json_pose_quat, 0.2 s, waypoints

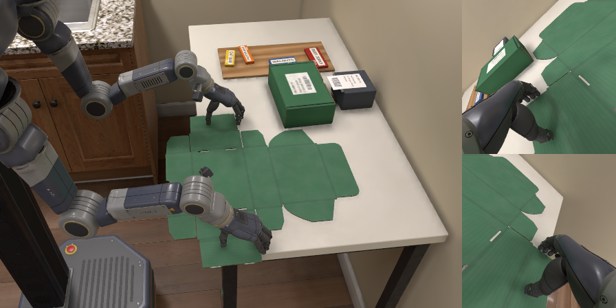R 563 -293 16, -4 0 -100, 100 -1 -4, 81, tips 15 -1 124, 21 95 125, 4 96 125, -12 95 122, -27 92 108. L 565 172 16, -4 0 -100, -100 1 4, 80, tips 15 0 125, 21 -95 125, 4 -95 125, -13 -95 122, -28 -96 107. Base. Camera 456 -930 973, 9 70 -71, 99 -12 0
{"right": {"position": [0.563, -0.293, 0.016], "rotation": [0.014, -0.710, -0.704, 0.014], "gripper": 0.081, "thumb": [0.015, -0.001, 0.124], "index": [0.021, 0.095, 0.125], "middle": [0.004, 0.096, 0.125], "ring": [-0.012, 0.095, 0.122], "little": [-0.027, 0.092, 0.108]}, "left": {"position": [0.565, 0.172, 0.016], "rotation": [0.013, 0.702, -0.712, -0.015], "gripper": 0.080, "thumb": [0.015, 0.000, 0.125], "index": [0.021, -0.095, 0.125], "middle": [0.004, -0.095, 0.125], "ring": [-0.013, -0.095, 0.122], "little": [-0.028, -0.096, 0.107]}, "base": [0.000, 0.000, 0.000]}

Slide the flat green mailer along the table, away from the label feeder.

{"right": {"position": [0.561, -0.292, 0.012], "rotation": [0.020, -0.710, -0.704, 0.019], "gripper": 0.079, "index": [0.021, 0.094, 0.126], "middle": [0.004, 0.092, 0.125], "little": [-0.028, 0.096, 0.106]}, "left": {"position": [0.563, 0.171, 0.014], "rotation": [0.019, 0.702, -0.712, -0.021], "index": [0.021, -0.095, 0.126], "middle": [0.004, -0.093, 0.125], "ring": [-0.013, -0.096, 0.122]}}
